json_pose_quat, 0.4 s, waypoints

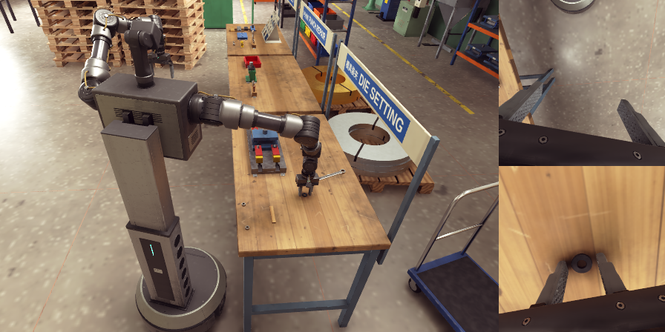R 291 -658 14, 0 0 -100, -36 93 0, 43. L 590 229 447, 0 0 -100, 0 100 0, 110. Base. Camera -960 -649 1163, 76 18 -62, 24 -97 1
{"right": {"position": [0.291, -0.658, 0.014], "rotation": [0.000, 0.181, -0.983, 0.000], "gripper": 0.043}, "left": {"position": [0.590, 0.229, 0.447], "rotation": [0.000, 0.000, -1.000, 0.000], "gripper": 0.110}, "base": [0.000, 0.000, 0.000]}

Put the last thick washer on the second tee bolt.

{"right": {"position": [0.291, -0.658, 0.013], "rotation": [0.001, 0.182, -0.983, 0.000], "gripper": 0.021}, "left": {"position": [0.590, 0.229, 0.446]}}
